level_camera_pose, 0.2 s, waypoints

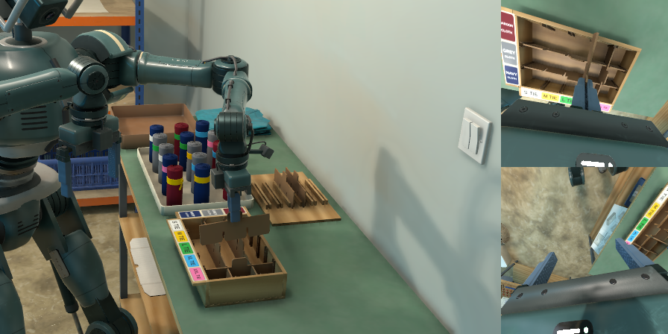R -269 631 1341, 0 100 0, 59 0 81, 110. L 11 771 1501, 8 100 2, 31 0 -95, 2. Base. Camera 921, 2 40 92, 100 -6 0
R433658585500600500559500581110 L503693625508600502531500405002 B500500500

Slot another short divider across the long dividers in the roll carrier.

L502695624508600502529499404000
